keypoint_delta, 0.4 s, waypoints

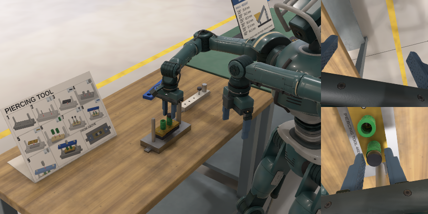R 37 945 1542, 0 100 0, -78 0 62, 32. L 241 753 1159, 0 100 0, 37 0 -93, 110. Base. Camera 1052, 0 51 86, 100 0 0

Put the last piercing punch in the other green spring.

R502468504500501500500501500 B500500500
